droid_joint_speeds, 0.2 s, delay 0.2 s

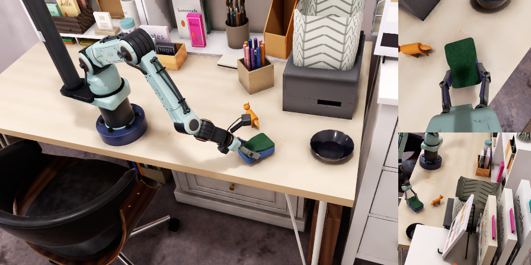R joints 106 58 2 98 -37 8 -63, 40 -458 782, 55 -34 -77, -53 -85 0, 50. Camera -617 -797 1584, 57 44 -69, 49 -86 -15

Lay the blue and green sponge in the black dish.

[-0.22, 0.15, 0.10, -0.40, 0.17, 0.11, 0.28, 0.48]
